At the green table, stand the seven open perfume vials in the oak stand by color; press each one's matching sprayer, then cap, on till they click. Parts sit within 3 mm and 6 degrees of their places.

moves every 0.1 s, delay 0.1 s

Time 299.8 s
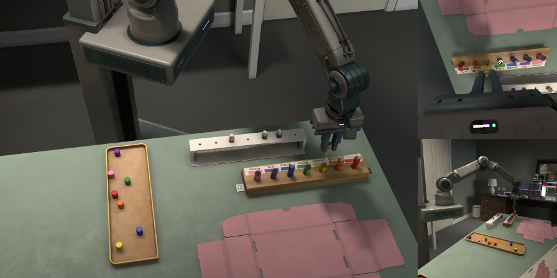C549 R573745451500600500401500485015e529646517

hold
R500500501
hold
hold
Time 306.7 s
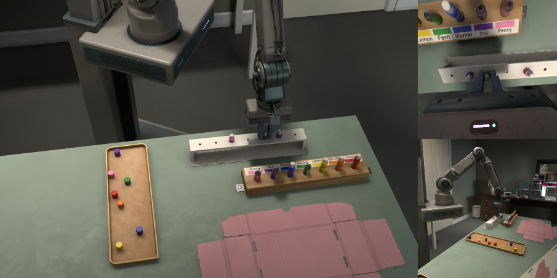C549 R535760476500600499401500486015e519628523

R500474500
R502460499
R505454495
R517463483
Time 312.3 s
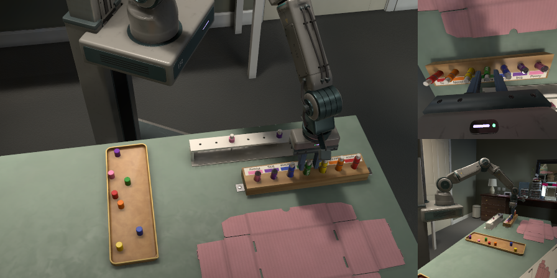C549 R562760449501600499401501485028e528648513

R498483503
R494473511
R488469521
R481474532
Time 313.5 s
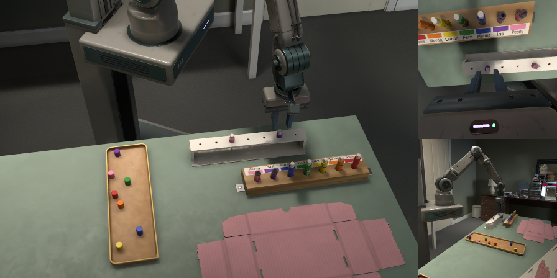C549 R545752477500600499401500485028e519626529

hold
hold
hold
hold
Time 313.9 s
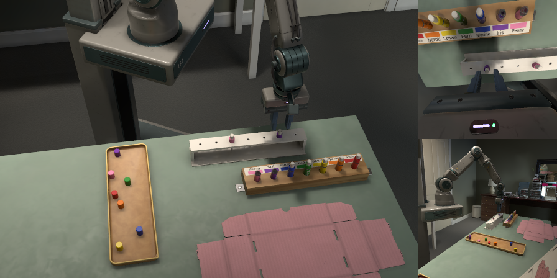C549 R545752477500600499401500485028e519626529

hold
R500513500
R500525501
R500525501
R500515500
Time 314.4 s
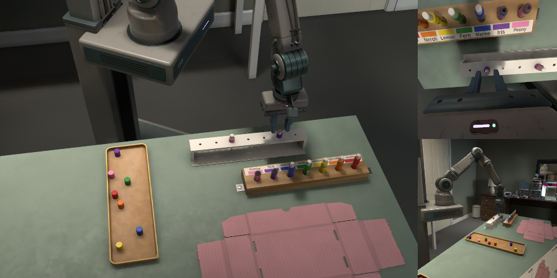C549 R545759477500600499401500485028e522630526

R500506500500500500500
hold
hold
R500499500500500500472
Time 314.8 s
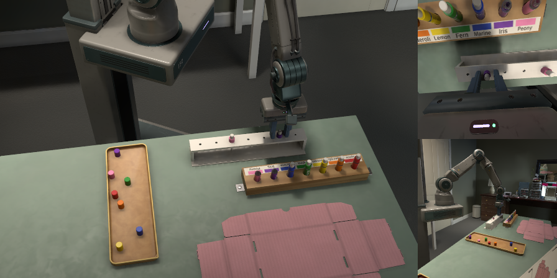C549 R545761477500600499401500485028e523631525

hold
R500500500
hold
R499498500
R499489500
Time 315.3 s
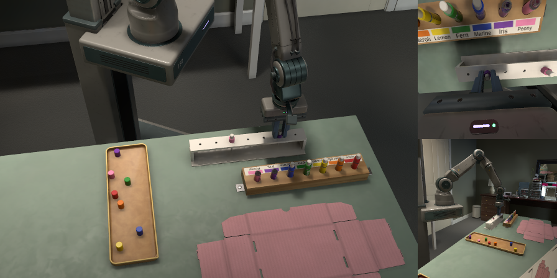C549 R545760477500600499401500485015e522631526

R500477500
R500464500e490481517
R500457497e487480518
R497463483e488487506
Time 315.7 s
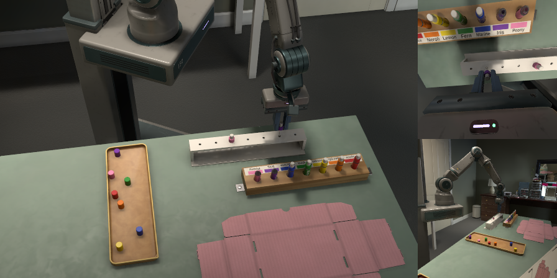C549 R546748477500600499401500485015e518624531

R494475467e492497490
R492488454
R491496450
R491500450
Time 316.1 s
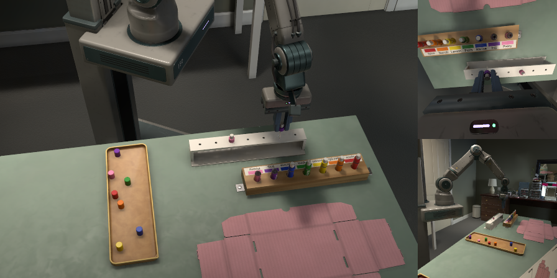C549 R543741461500600500401500485015e516626524

R491503453
R494509465
R497514480
R499512493
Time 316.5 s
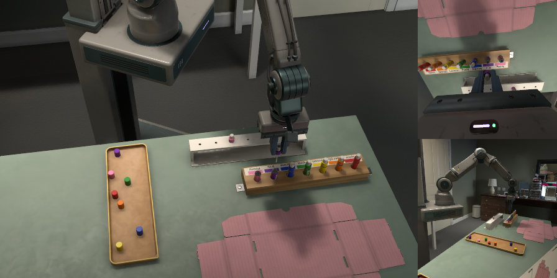C549 R540744447500600500401500485015e517633514

hold
hold
hold
hold
R500501500
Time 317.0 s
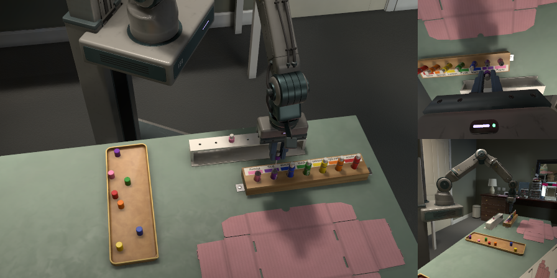C549 R540746446500600500401500485015e517633513

R500504500500500501500
R500509500
R500513500
R499518500
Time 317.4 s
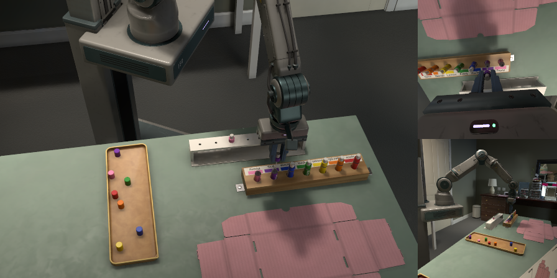C549 R540749446499600500401499485015e518635512

R499521500
R500520500
R501516500
R500510500
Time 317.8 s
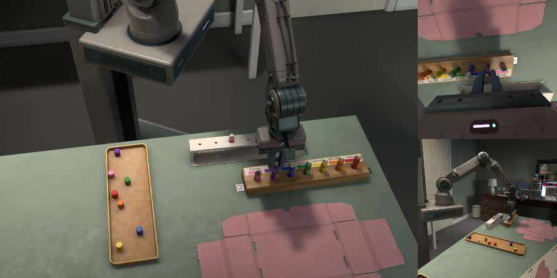C549 R540757446499600500401499485015e520639510

R499508501
R499506501
R499506501
hold
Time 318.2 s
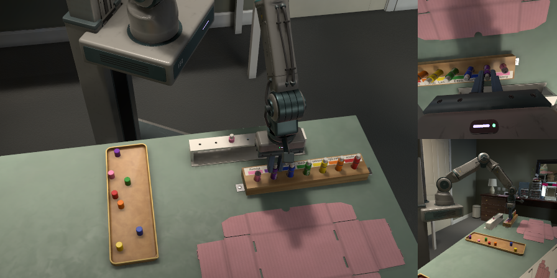C549 R540759446499600499401499485015e520640509

hold
hold
R500507501
R499512502
R499515502
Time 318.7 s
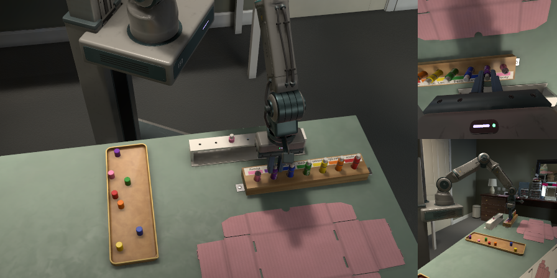C549 R540759446500600499401500485015e520641509

R498516503
hold
R498512502
R499505501
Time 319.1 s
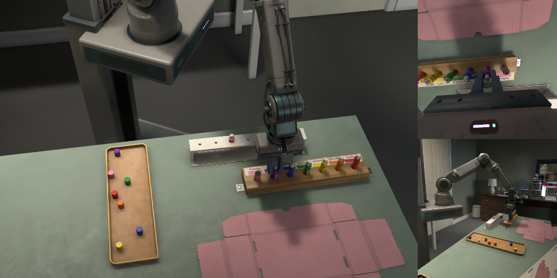C549 R540760446500600499401500485015e520641508

R500500499
R500498499
hold
hold
